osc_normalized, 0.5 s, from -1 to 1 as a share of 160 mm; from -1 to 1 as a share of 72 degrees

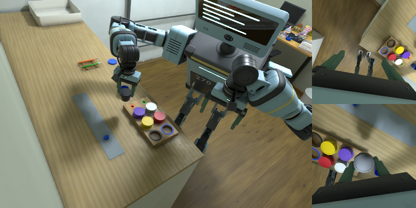R 473 -305 137, 1 0 -100, 28 -96 0, 56. L 487 112 282, 0 0 -100, 0 -100 0, 110. Base. Camera 1062 113 791, -66 -28 -70, -53 83 16

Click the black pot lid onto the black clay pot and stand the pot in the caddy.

[0.000, 0.000, 0.000, 0.000, 0.000, 0.000, 0.20, 0.000, 0.000, 0.000, 0.000, 0.000, 0.000, -1.00, 0.012, 0.084, 0.007]
